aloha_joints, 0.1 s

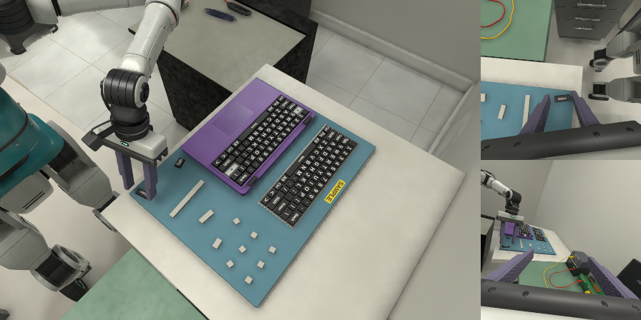R joints 6 29 28 129 -85 80 -49, 432 -206 1117, 54 82 -19, 83 -48 29, 128. L joints 65 65 -75 129 -97 73 -16, 360 181 899, 6 -30 -95, -98 -22 0, 51. Torso joints 380. Base. Camera 747 79 1559, -33 39 -86, 79 62 -2
[1.142, 1.143, -1.311, 2.249, -1.700, 1.275, -0.283, 0.40, 0.103, 0.499, 0.484, 2.245, -1.477, 1.402, -0.860, 1.00, 0.380, 0.000, 0.000, 0.000]

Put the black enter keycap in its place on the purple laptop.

[1.129, 1.128, -1.321, 2.242, -1.712, 1.268, -0.311, 0.40, 0.103, 0.499, 0.484, 2.244, -1.476, 1.402, -0.862, 1.00, 0.380, 0.000, 0.000, 0.000]
